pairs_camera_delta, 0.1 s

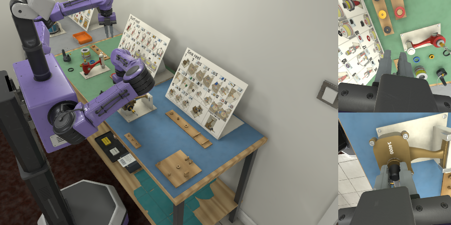R -217 -92 1461, 1 75 66, 80 -40 45, 21. L -339 -443 1666, 0 74 67, -98 13 -14, 15. Base. Camera 1043, 0 -74 -67

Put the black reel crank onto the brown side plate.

R: position x=+0 y=+2 z=+1 grip=-20 | L: position x=+0 y=+0 z=+0 | base forward=+0 left=+0 turn_left=+0.0
